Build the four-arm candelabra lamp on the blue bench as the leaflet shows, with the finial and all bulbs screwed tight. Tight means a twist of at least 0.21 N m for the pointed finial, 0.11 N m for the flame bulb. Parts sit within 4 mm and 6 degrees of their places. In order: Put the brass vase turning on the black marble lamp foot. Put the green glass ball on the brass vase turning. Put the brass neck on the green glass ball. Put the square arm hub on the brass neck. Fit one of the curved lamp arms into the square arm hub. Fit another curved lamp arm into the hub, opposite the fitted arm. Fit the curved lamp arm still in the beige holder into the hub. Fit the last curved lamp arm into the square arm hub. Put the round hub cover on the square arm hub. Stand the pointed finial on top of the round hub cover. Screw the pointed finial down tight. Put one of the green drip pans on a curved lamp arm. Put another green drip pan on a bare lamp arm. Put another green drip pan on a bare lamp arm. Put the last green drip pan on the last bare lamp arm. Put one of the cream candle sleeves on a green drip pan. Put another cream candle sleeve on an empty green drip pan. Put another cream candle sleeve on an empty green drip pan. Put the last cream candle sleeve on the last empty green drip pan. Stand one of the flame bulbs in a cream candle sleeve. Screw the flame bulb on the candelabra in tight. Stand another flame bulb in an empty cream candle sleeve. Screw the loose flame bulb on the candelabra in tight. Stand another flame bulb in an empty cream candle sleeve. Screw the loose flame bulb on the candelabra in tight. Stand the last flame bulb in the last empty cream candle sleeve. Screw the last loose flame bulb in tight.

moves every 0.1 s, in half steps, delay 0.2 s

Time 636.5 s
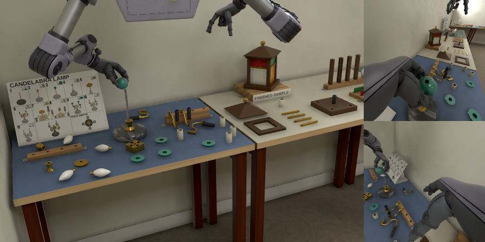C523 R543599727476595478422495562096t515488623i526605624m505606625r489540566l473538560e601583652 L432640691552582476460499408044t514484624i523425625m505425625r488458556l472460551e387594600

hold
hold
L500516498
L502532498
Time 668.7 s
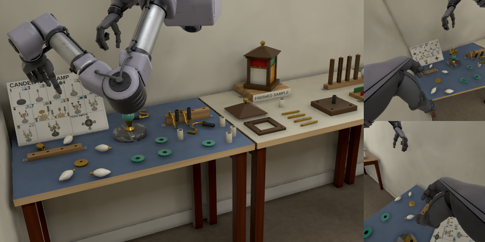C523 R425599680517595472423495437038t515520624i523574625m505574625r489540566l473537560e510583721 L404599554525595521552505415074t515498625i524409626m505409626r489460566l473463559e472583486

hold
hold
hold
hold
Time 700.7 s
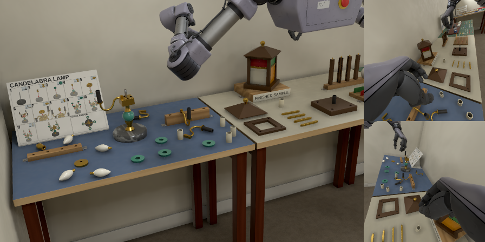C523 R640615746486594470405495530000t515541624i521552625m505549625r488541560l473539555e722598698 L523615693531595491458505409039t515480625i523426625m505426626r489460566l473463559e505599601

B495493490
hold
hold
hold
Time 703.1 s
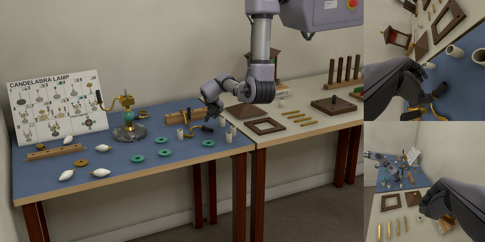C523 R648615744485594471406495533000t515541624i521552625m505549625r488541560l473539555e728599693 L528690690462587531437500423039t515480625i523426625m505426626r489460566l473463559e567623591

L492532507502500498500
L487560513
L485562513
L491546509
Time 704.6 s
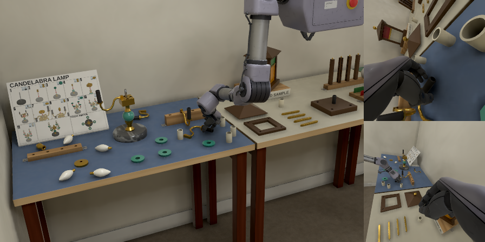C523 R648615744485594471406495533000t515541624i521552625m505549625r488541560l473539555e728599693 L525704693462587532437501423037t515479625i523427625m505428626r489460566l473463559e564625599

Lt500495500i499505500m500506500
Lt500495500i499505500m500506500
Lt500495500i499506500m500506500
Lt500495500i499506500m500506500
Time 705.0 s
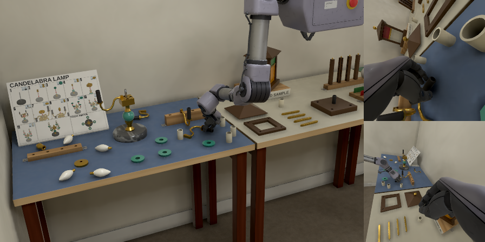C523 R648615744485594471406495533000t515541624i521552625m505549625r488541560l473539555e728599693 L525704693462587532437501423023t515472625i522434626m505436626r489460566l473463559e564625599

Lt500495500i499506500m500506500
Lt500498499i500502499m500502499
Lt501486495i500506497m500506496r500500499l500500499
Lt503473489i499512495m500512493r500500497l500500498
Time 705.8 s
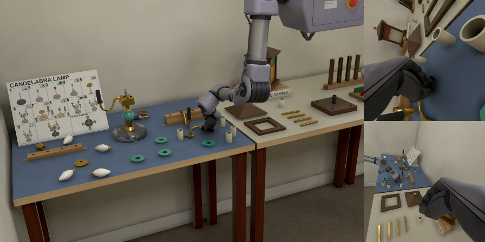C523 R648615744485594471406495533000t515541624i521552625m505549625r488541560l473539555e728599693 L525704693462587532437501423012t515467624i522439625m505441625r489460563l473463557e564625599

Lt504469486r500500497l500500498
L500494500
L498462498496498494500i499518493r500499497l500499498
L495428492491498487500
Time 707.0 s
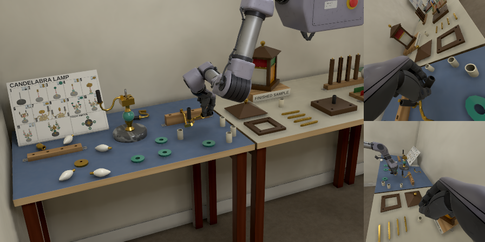C523 R648615744485594471406495533000t515541624i521552625m505549625r488541560l473539555e728599693 L523677679495600508440503420011t515466624i522439625m505441625r488458556l472461551e537613583

L488440447477498466500
L486440449477496466500
L488442449477496466500
L490446455477498468500
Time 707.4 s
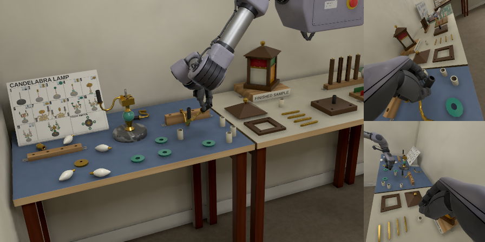C523 R648615744485594471406495533000t515541624i521552625m505549625r488541560l473539555e728599693 L522664667518598492442504418011t515466624i522439625m505441625r488457556l472460550e515593577

L494464470486498479500
L497486490495498490500
hold
Ri500498500
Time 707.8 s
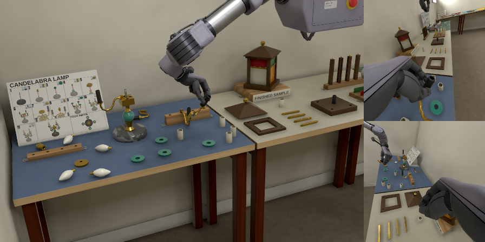C523 R648615744485594471406495533000t515541624i521552625m505549625r488541560l473539555e728599693 L521655659535592481445504417011t515466624i522439625m505441625r488457556l472460550e504578577

hold
Ri500497499
B500503498
B501510490
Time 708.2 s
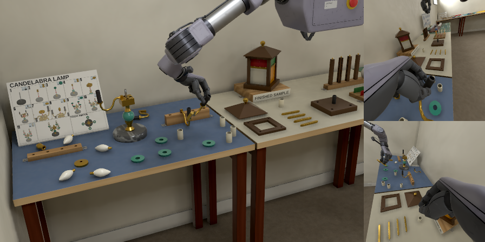C523 R648615744485594471406495533000t515541624i521552626m505549625r488541560l473539555e728599693 L522655659536591481445505417011t515466624i522439625m505441625r488457556l472460550e504579578

B502519479
B503530468
B503540458
B504548449
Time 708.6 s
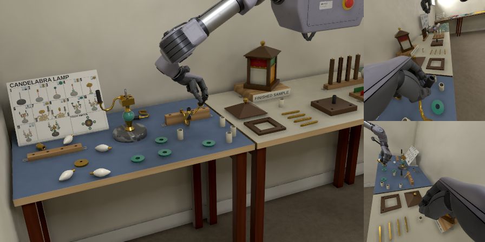C523 R648615741483594472408495538000t515541624i521552625m505549625r488541560l473539555e725599685 L517655663535591479440505420011t515466624i522439625m505441625r488457556l472460550e494579582

Rt500503499 B506556440
B507561434
B508566428
B509569425
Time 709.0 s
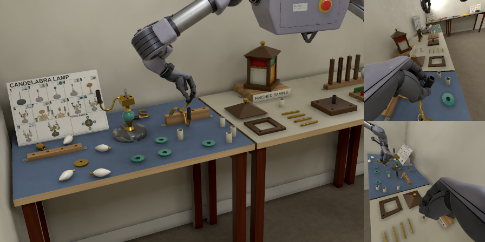C523 R644615730479594475415495553000t515541624i521551625m505549625r488541560l473539555e711598663 L502655675531591474428505431011t515466624i522439625m505441625r488457556l472460550e467579599

B509571423
B508569425
B508566428
B508563432
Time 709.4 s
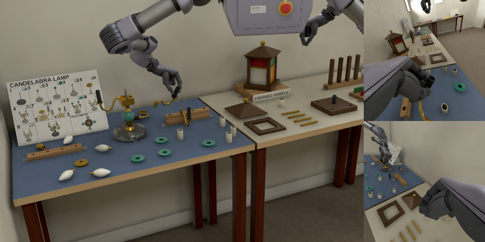C523 R637615717473594480429495570000t515541624i521551625m505549625r488541560l473539555e688598636 L486655694524591468414504449011t515466624i522439625m505441625r488457556l472460550e435579629

B507558437
B505551445
B504544453
B503536462
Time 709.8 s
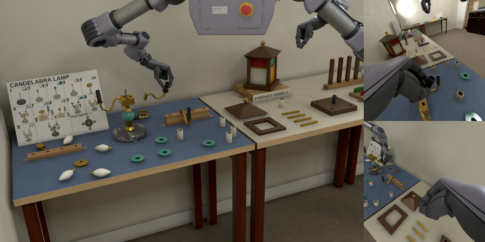C523 R629615707470594486443495582000t515541624i521551625m505549625r488541560l473539555e664599619 L477655713518591464406504465011t515466624i522439625m505441625r488457556l472460550e415579658

B502525473
Li498519492m500515493 B501514484
hold
hold
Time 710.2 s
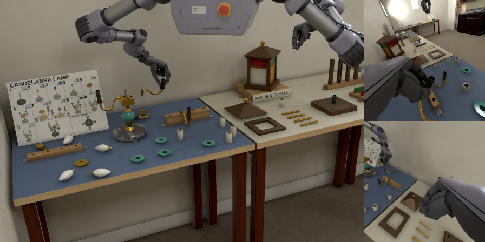C523 R625615704469594488450495587000t515541624i521551625m505549625r488541560l473539555e652599613 L473655723515591462404504473011t515466624i522439625m505441625r488457556l472460550e407579673

hold
hold
hold
L489486487488498497500
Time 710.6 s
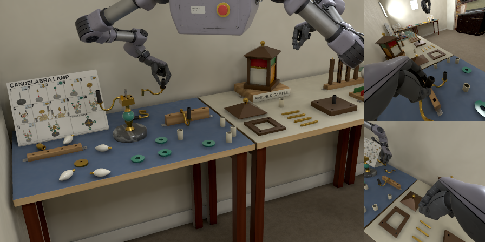C523 R625615704469594488450495587000t515541624i521551625m505549625r488541560l473539555e652599613 L474655723515591462404505473011t515466624i522439625m505441625r488457556l472460550e407579673

L478472476473498494500
L470462472467498492500
L472460470465498491500
L472462472465496493500
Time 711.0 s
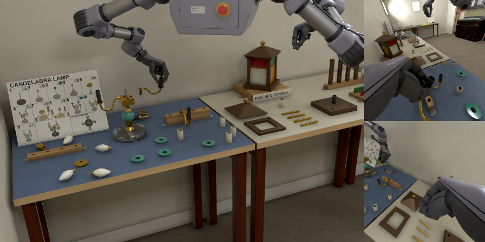C523 R625615704469594488450495587000t515541624i521551625m505549625r488541560l473539555e652599613 L470650718519584449404504471011t515466624i522439625m505441625r488457556l472460550e404570677

L472462470465496493500
L471464468465498493500
L471468468465498491500
L476484472467498490500
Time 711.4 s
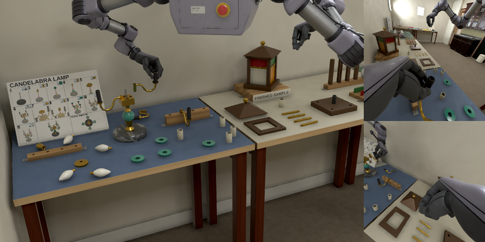C523 R625615704469594488450495587000t515541624i521551625m505549625r488541560l473539555e652599613 L464641710525566429405502468011t515466624i522439625m505441625r488457556l472460550e402560682

L478498476469498492500
L487504483480498496500
hold
hold
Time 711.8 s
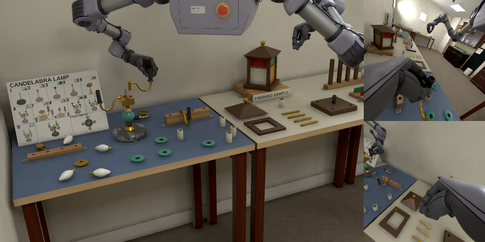C523 R625615703469594488450495587000t515541624i521551625m505549625r488541560l473539555e652599613 L461639705530552420406501466011t515466624i522439625m505441625r488457556l472460550e403566679

hold
L500510500504500498500
L500518500506496498500
L500520500508494495500
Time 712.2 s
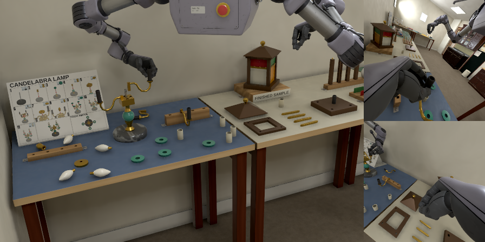C523 R625615704469594488450495587000t515541624i521551625m505549625r488541560l473539555e652599613 L460640706530552420406502466011t515466624i522439625m505441625r488457556l472460550e403567679

L498518500508496495500
L498512500506498498500
hold
hold
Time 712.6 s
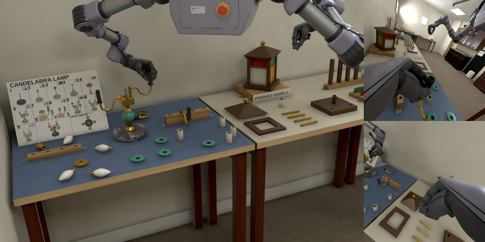C523 R625615703469594488450495587000t515541624i521551625m505549625r488541560l473539555e652599613 L460644706534555424407506463011t515466624i522439625m505441625r488457556l472460550e404569677

L500500500
hold
L500500500500498500500
L498500500
L498502500
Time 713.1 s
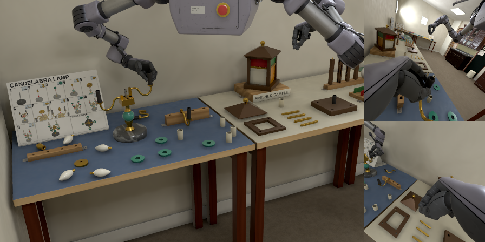C523 R625615704469594488450495587000t515541624i521551625m505549625r488541560l473539555e652599613 L460644706534555424407506463011t515466624i522439625m505441625r488457556l472460550e403569677

Rt501504499i500497499 L500504500
L500506500
L500506500
Rt500503499 L500508500
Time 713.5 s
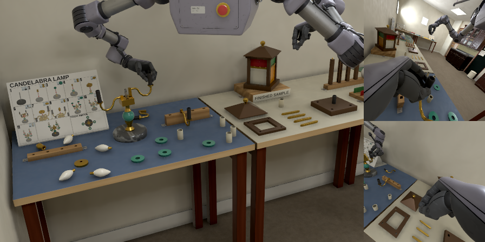C523 R625615704469594488450495587000t515541624i521552625m505549625r488541560l473539555e652599613 L460645706534555424407506463011t515466624i522439625m505441625r488457556l472460550e404570676

L500508502
L500508502
L500508500
hold
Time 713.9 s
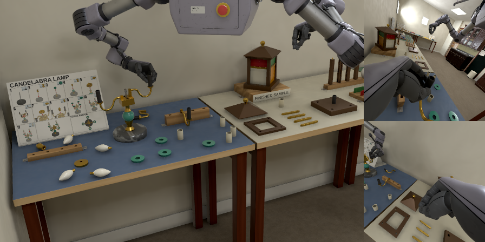C523 R625615704469594488450495587000t515541624i521552625m505549625r488541560l473539555e652599613 L460646706534555424407506463011t515466624i522439625m505441625r488457556l472460550e404573675

hold
hold
L500506500500500498500
L502514500
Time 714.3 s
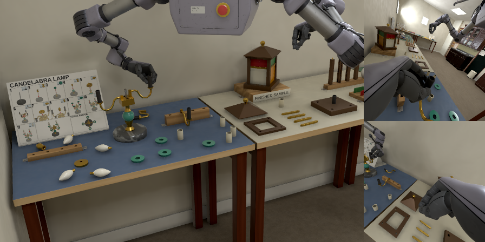C523 R625615704469594488450495587000t515541624i521551625m505549625r488541560l473539555e652599613 L460647706534555424407506463011t515466624i522439625m505441625r488457556l472460550e405574675

L502518500500500498500
L500518500
L500514500
L500512500
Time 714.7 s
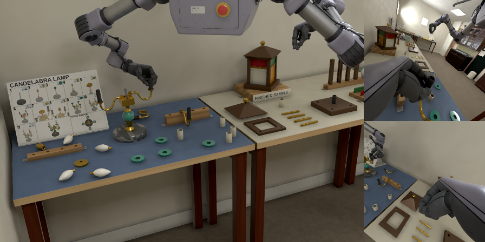C523 R625615703469594488450495587000t515541624i521551625m505549625r488541560l473539555e652599613 L460650706535555424408507463011t515466624i522439625m505441625r488457556l472460550e407579673

L500508500
hold
hold
Lt504476491i499515494m500511495
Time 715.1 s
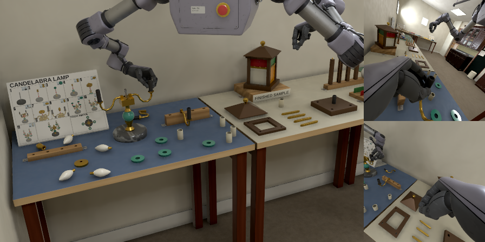C523 R625615704469594488450495587000t515541624i521551625m505549625r488541560l473539555e652599613 L460652706535555424408507463011t516467624i522439625m505442625r488457556l472460550e408581672

Lt501492498i500505499m500504499
Lt500501500i500499500m500499500
hold
Li500499500
Lt500500499m500499500
Lt500502500i500498500m500497500
Lt500506500i501494499m500492499r500501503l500501503
Lt500509500i501491499m500489499r500501505l500501504
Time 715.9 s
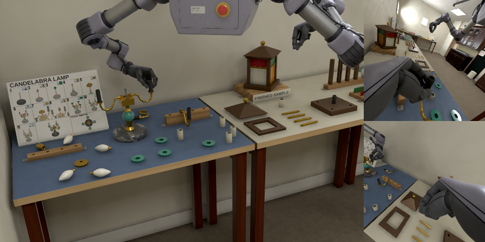C523 R625615704469594488450495587000t515541624i521551625m505549625r488541560l473539555e652599613 L460652706535555424408507463016t515469624i522436626m505439626r488457556l472460550e408581672

L498494502t500510500i501490500m500489500r500501505l500501505
L495458514502502500500i501494500m500494500r500501505l500501505
L498420524506504502500t500503500i500498500r500501505l500501504
L524410526508508505500r500501504l500501503
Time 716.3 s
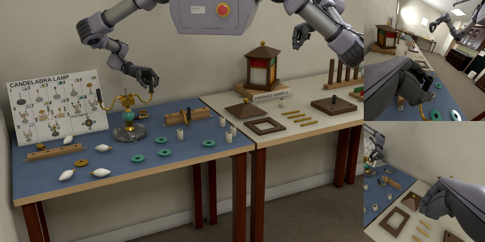C523 R625615703469594488450495587000t515541624i521551625m505549625r488541560l473539555e652599613 L460651706535555424408508463036t515478624i523426625m505427625r488458561l473461555e406578674

L559428515509510507500i500501500
L589466503508510505500l500500501
L598506498508510505500l500500501
L600538496508510503500
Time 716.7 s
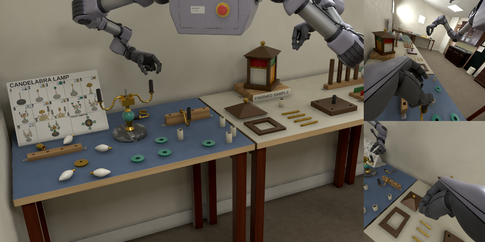C523 R625615704469594488450495587000t515541624i521551625m505549625r488541560l473539555e652599613 L467635710527561425405505469039t515480624i523426625m505427625r489459566l473462559e403562682

L596554499510510505500
L586568497510510505500
L578578496511510507500
L568586493511510507500
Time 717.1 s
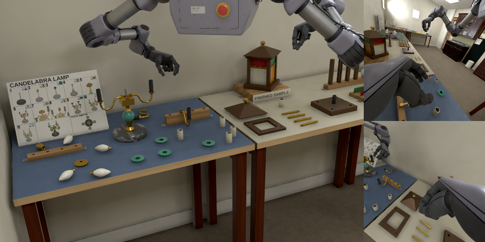C523 R625615704469594488450495587000t515541624i521551625m505549625r488541560l473539555e652599613 L487643710520566428403504477039t515480624i523426625m505427625r489460566l473462560e420598671

L560594491511510507500
L543600491511510507500
L529598490511510507500
L513562491508508505500
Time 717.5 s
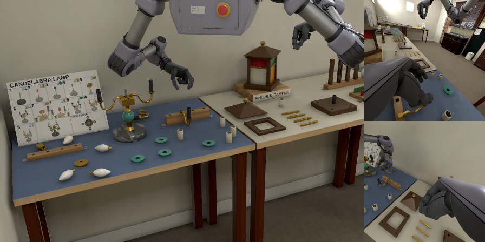C523 R625615703469594488450495587000t515541624i521551625m505549625r488541560l473539555e652599613 L501662709512571431401501484039t515480624i523427625m505427625r489460566l473462560e447619664

hold
hold
hold
L499532490
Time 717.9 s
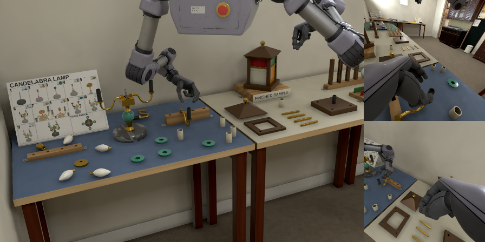C523 R625615704469594488450495587000t515541624i521551625m505549625r488541560l473539555e652599613 L503673707507575434401498488039t515480624i523427625m505427625r489460566l473462560e455622663

L500562480
L502564476
L501546482502500500500
L499528490
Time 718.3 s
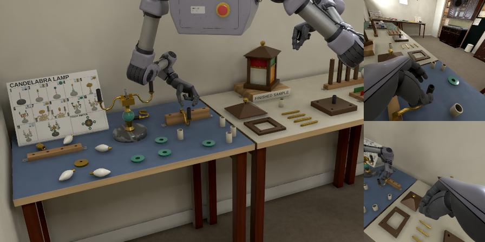C523 R625615703469594488450495587000t515541624i521551625m505549625r488541560l473539555e652599613 L503681705507574434401498488039t515480624i523427625m505427625r489460566l473462560e458624661

L502520494
L502510498
L500502500
hold
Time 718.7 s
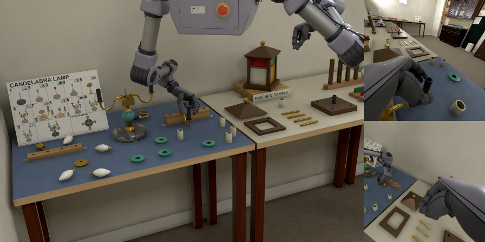C523 R625615703469594488450495587000t515541624i521551625m505549625r488541560l473539555e652599613 L503687703507575434401499488039t515480624i523427625m505427625r489460566l473462560e460624660

hold
Lt500499500i500501500m500501500
Lt500496500i500504500m500504500
hold
Lt500496500i500504500m500504500
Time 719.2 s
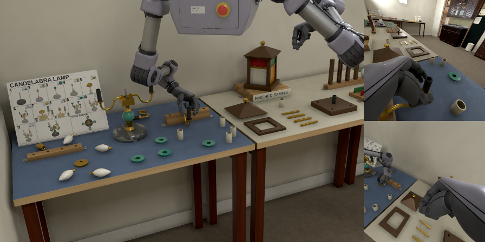C523 R625615704469594488450495587000t515541624i521551625m505549625r488541560l473539555e652599613 L503687703507575434401499488036t515479624i523428625m505428625r489460566l473462560e460624660

Lt500497500i500504500m500504500
Lt500497500i500504500m500504500
Lt500497500i500504500m500504500
Lt500497500i500504500m500504500
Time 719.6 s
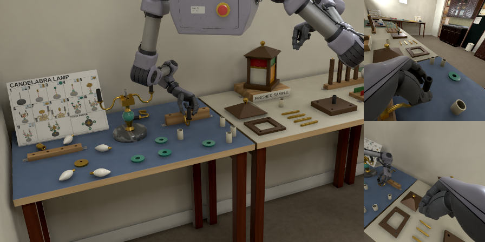C523 R625615704469594488450495587000t515541624i521551625m505549625r488541560l473539555e652599613 L503687703507575434401499488027t515475624i522433625m505433625r489460566l473462560e460624660

Lt500497500i500504500m500504500
Lt500496500i500504500m500504500
Lt500496500i500505500m500504500
Lt500496500i500505500m500504500
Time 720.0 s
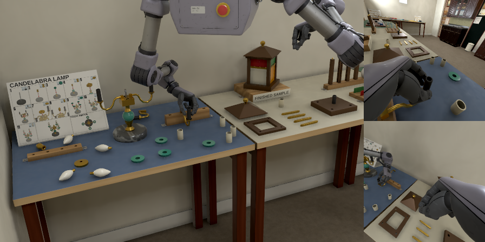C523 R625615704469594488450495587000t515541624i521551625m505549625r488541560l473539555e652599613 L503687703507575434401499488018t515471624i522437625m505438625r489460566l473462560e460624660

Lt500501500i500499500m500504500
Li500499499m500502500
Lt501487497i499508498m500504498r500500499l500500499
Lt502475492i499514496m500510495r500500497l500500497
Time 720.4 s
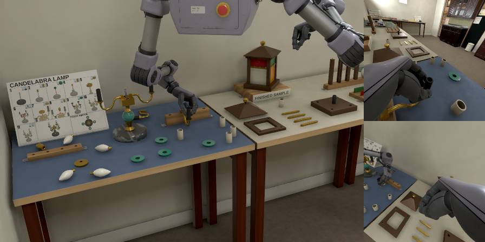C523 R625615704469594488450495587000t515541624i521551625m505549625r488541560l473539555e652599613 L503687703507575434401499488016t515471624i522438625m505441625r489460566l473462560e460624660

Li499514496m500510495
Lt503477492i499515495m500511495r500500497
Lr500500497l500500498
Ll500500498
Lr500500497l500500498
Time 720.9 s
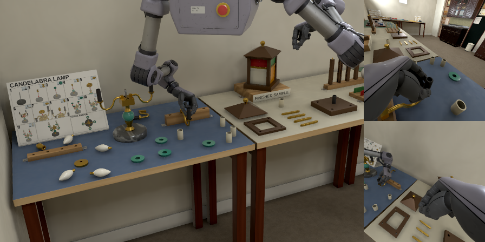C523 R625615704469594488450495587000t515541624i521551625m505549625r488541560l473539555e652599613 L503687703507575434401499488012t515468624i522440626m505442625r489459561l473462556e460624660

L500494500t503477491l500500498
L500460500r500499497l500499498
L500420500
L498400498t504475490i499515494m500512494r500499498l500499498
L498398500t504472488i499517493m500513493r500499498
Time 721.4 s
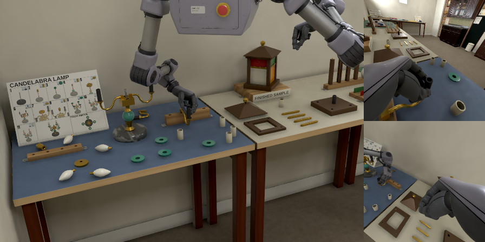C523 R625615704469594488450495587000t515541624i521551625m505549625r488541560l473539555e652599613 L503682703507575435401498488012t514468624i522440626m505442625r488459558l473462553e456623659

L498398502498500498500t505469486i498519492m500515492r500499499l500499498
L496396502t505468486r500499499
L494398502l500499499
L496400502
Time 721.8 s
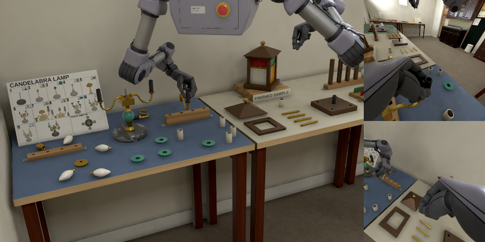C523 R625615704469594488450495587000t515541624i521551625m505549625r488541560l473539555e652599613 L503660703507576435401499488011t514467624i522440626m505442625r488458556l472461551e444618660

L496400504496498498500
L496396506
L494396504
L496404504
